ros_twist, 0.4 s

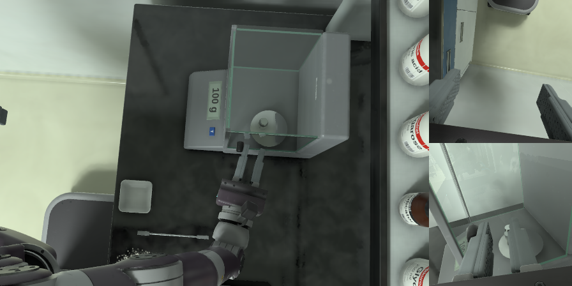R 325 -583 1094, 97 -21 -13, -21 -98 1, 22. L 346 -55 1214, 0 0 -100, 0 100 0, 94. Camera 210 -509 1929, 16 1 -99, 7 -100 0

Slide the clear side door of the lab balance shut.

right_twist: {linear: {x: -0.064, y: -0.024, z: -0.001}, angular: {x: 0.00, y: 0.00, z: 0.00}}
right_gripper: {position: 0.023}
left_twist: {linear: {x: 0.002, y: 0.004, z: 0.000}, angular: {x: 0.00, y: 0.00, z: 0.00}}
left_gripper: {position: 0.094}
